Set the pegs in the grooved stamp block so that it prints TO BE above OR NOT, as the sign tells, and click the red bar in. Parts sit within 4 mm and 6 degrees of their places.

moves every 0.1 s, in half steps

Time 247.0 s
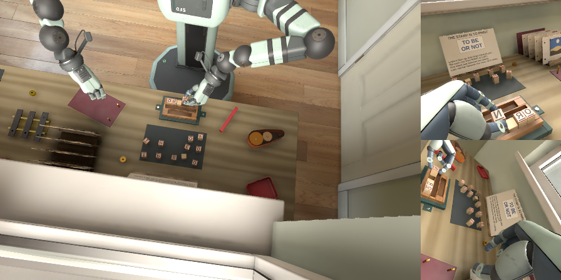C572 R429714353500600497566498425013t513522604i513557605m505536562r492534555e395646439 L498739362433574505511503599006t513474604i514449605m506463553r491464547e596675382

hold
hold
hold
L498498500511498498500
L497500497521496496500
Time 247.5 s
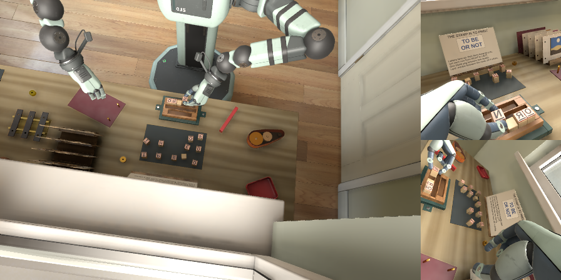C572 R429714353500600497566498425013t513522604i513557605m505536562r492534555e395646439 L498739362434575507510500599006t513474604i514449605m506463553r491464547e595674382

L495508497515496495500t502490497i501509497m500499499
L498518502
L500520502
L502516502
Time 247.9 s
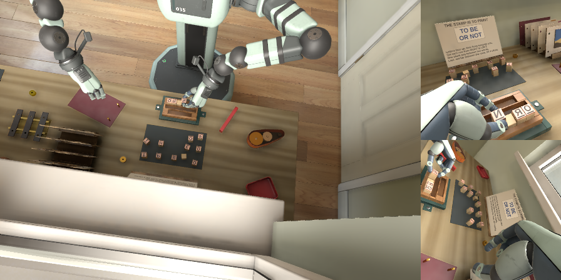C572 R429714353500600497566498425013t513522604i513557605m505536562r492534555e395646439 L497742361435575511509493599006t514474604i514449605m506462552r491464547e592673380

L502512502
L500510502
L498510502
L498510502
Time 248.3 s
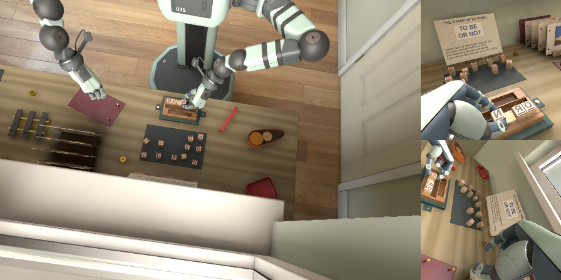C572 R429714353500600497566498425013t513522604i513557605m505536562r492534555e395646439 L496745361435575511509493599006t514474604i514449605m506462552r491464547e592675379

L500510502
L502506502
L502502502
hold
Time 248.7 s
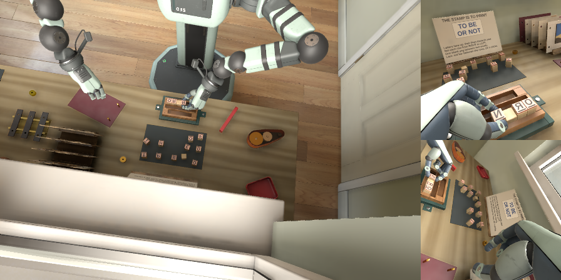C572 R429714353500600497566498425013t513522604i513557605m505536562r492534555e395646439 L496746362435575511509493599006t514474604i514449605m506462552r491464547e592677379

L500500502
hold
Lt501492498i501507498
Lt500497499i500502499
